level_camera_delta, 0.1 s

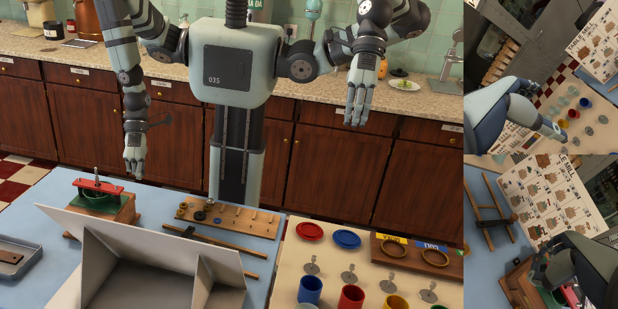R -212 615 914, 1 100 0, 3 0 -100, 9, tips 14 24 91, 15 53 92, 5 38 53, -8 35 48. L 262 331 762, 0 100 0, 25 0 97, 81, tips 13 10 103, 18 -89 104, 3 -89 105, -11 -90 102. Base. Camera 776, 3 51 86, 100 -6 0

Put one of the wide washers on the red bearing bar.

R463492471501525500491t500505498i501494498m500500499r500500499 L500500500500500500500 B500500500
